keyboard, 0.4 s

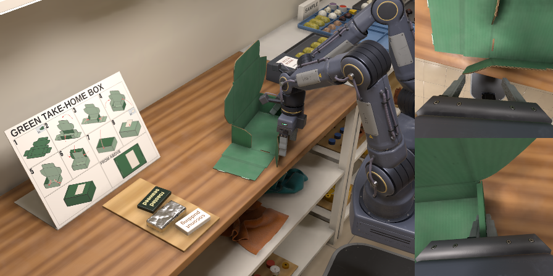R 233 1044 1715, -43 88 22, 45 0 89, 9. L 244 998 1435, -1 100 1, 45 0 89, 83. Base. Camera 1065, 0 56 83, 100 1 0

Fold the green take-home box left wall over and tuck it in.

R> x1 L> a58 f5 x5
